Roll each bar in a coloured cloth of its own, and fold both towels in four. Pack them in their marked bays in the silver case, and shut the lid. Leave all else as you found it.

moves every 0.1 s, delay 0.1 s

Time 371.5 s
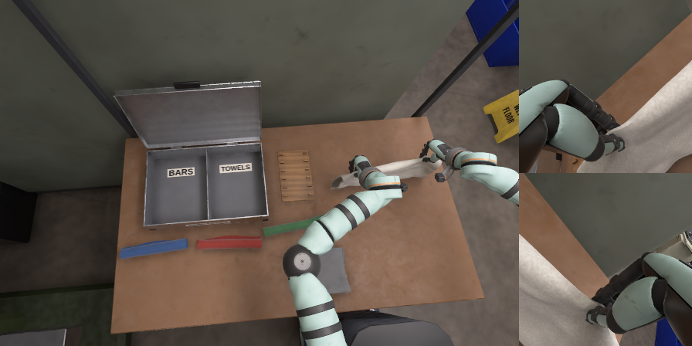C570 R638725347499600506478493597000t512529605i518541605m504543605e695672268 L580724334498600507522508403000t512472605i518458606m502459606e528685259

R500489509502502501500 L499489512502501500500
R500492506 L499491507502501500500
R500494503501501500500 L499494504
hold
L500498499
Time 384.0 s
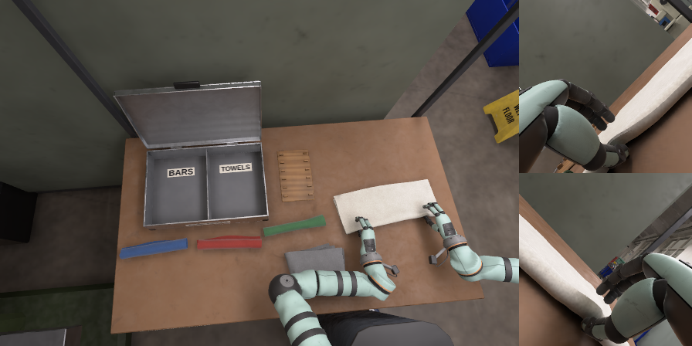C570 R648753306488579560485439577028t513519604i518560605m503559605e723702245 L589753295492578562510562423028t512481604i518440605m503440605e520722243

R503494487 L502493489499500500500
R503489488499498500500 L502488490496501500500
R503484491497496499500 L501483493491503499500
R503481495495494498500 L500478498487505499500
R504481497495493498500 L501478502486506499500e493476511
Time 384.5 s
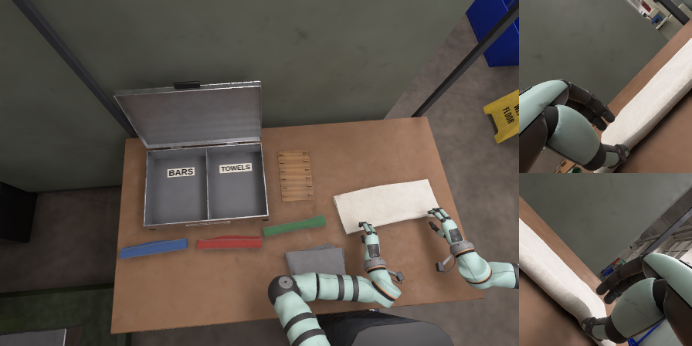C570 R649749301487580558482440578028t513519604i518560605m503559605e726698242 L590749289494582556508557418028t512481604i518440605m503440605e519723242

R504482497495493499500 L503479504486507500500
R504485497496494499500 L505482506488509501500
R504488497497494499500 L506487508489512502500
R504491498497493499500 L506490510490513503500
R504493497497493499500 L507490511490513502500
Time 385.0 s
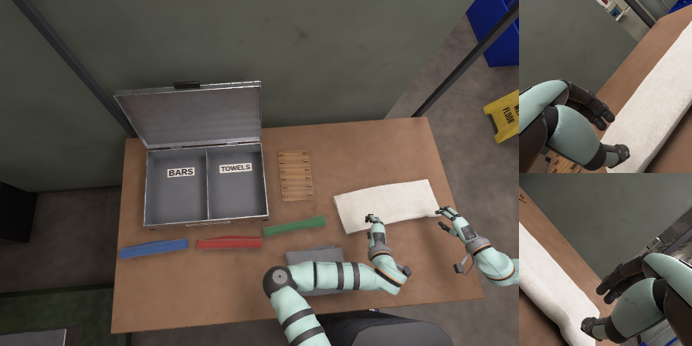C570 R652741299482585549470448580028t513519604i518560605m503559605e731685238 L592740292500594535493534406028t512481604i518440605m503440605e516709248

R505493497498493499500 L507491512490513502500
R505493497498493499500 L507491512490513502500
R505494497497494498500 L507491511490513502500e502479507
R504493497497494498500 L508492511491513502500e504481507
R503493497498493499500 L508492511491513502500
